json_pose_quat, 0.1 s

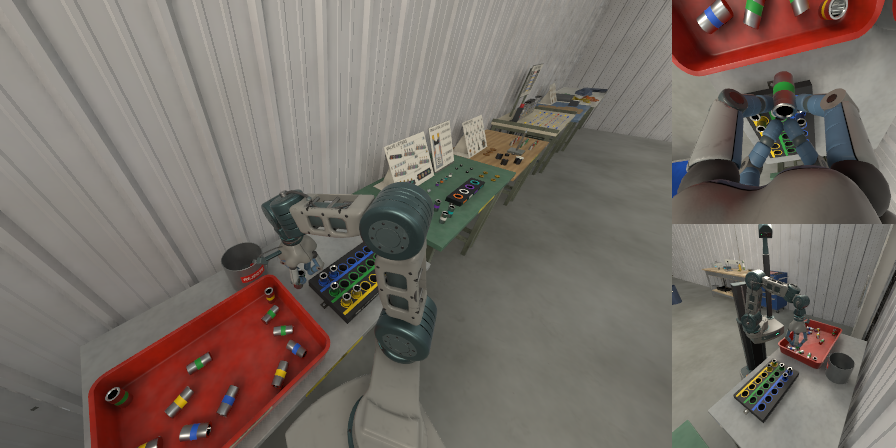R 480 36 1000, 6 -16 -99, 79 -59 14, 22, tips 0 -29 158, 31 0 159, 0 12 152, -15 0 152. Base. Camera 19 129 1561, 72 -31 -63, -39 -92 0
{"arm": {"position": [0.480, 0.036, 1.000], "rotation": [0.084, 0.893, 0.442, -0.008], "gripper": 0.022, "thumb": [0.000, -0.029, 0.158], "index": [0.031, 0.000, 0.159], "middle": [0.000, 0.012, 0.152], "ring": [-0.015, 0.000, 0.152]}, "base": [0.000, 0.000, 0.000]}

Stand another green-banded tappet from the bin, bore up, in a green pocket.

{"arm": {"position": [0.486, -0.023, 0.991], "rotation": [0.130, 0.884, 0.449, -0.020], "gripper": 0.008, "thumb": [0.000, -0.020, 0.155], "index": [0.011, 0.001, 0.151]}}
